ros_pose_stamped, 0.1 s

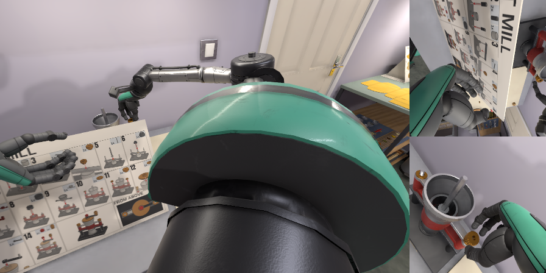R 482 -589 158, 3 0 -100, 94 -33 3, 30, tips 18 22 124, 23 69 126, 1 65 125, -10 41 64, -22 40 58. L 419 -286 283, -27 -95 -17, 1 -18 98, 30, tips 15 -24 124, 21 -69 126, 4 -69 125, -12 -70 122, -28 -72 109. Base. Head -73 38. Camera 44 -83 565, 20 -76 -62, -96 -29 4
right_pose: {position: {x: 0.4821, y: -0.5887, z: 0.1578}, orientation: {x: 0.817, y: 0.577, z: 0.015, w: 0.008}}
right_gripper: {position: 0.0297}
right_thumb: {thumb_x: 0.0176, thumb_y: 0.0221, thumb_z: 0.1243}
right_index: {index_x: 0.0232, index_y: 0.0689, index_z: 0.1257}
right_middle: {middle_x: 0.0015, middle_y: 0.0647, middle_z: 0.1251}
right_ring: {ring_x: -0.0096, ring_y: 0.0409, ring_z: 0.0640}
right_little: {little_x: -0.0217, little_y: 0.0403, little_z: 0.0581}
left_pose: {position: {x: 0.4192, y: -0.2862, z: 0.2834}, orientation: {x: 0.761, y: -0.084, z: -0.110, w: 0.634}}
left_gripper: {position: 0.0297}
left_thumb: {thumb_x: 0.0153, thumb_y: -0.0243, thumb_z: 0.1243}
left_index: {index_x: 0.0209, index_y: -0.0692, index_z: 0.1256}
left_middle: {middle_x: 0.0041, middle_y: -0.0689, middle_z: 0.1254}
left_ring: {ring_x: -0.0124, ring_y: -0.0698, ring_z: 0.1217}
left_little: {little_x: -0.0275, little_y: -0.0720, little_z: 0.1091}
base: {forward: 0.0000, left: 0.0000, turn_left: 0.000}
head: {pan: -1.279, tilt: 0.660}

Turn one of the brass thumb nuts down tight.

right_pose: {position: {x: 0.4821, y: -0.5889, z: 0.1579}, orientation: {x: 0.817, y: 0.577, z: 0.015, w: 0.008}}
right_gripper: {position: 0.0321}
right_thumb: {thumb_x: 0.0146, thumb_y: 0.0229, thumb_z: 0.1243}
right_index: {index_x: 0.0238, index_y: 0.0704, index_z: 0.1257}
right_middle: {middle_x: 0.0061, middle_y: 0.0704, middle_z: 0.1257}
right_ring: {ring_x: -0.0096, ring_y: 0.0409, ring_z: 0.0658}
right_little: {little_x: -0.0207, little_y: 0.0393, little_z: 0.0600}
left_pose: {position: {x: 0.4193, y: -0.2862, z: 0.2834}, orientation: {x: 0.761, y: -0.084, z: -0.110, w: 0.634}}
left_gripper: {position: 0.0299}
left_thumb: {thumb_x: 0.0152, thumb_y: -0.0244, thumb_z: 0.1240}
left_index: {index_x: 0.0209, index_y: -0.0684, index_z: 0.1251}
left_little: {little_x: -0.0275, little_y: -0.0719, little_z: 0.1091}
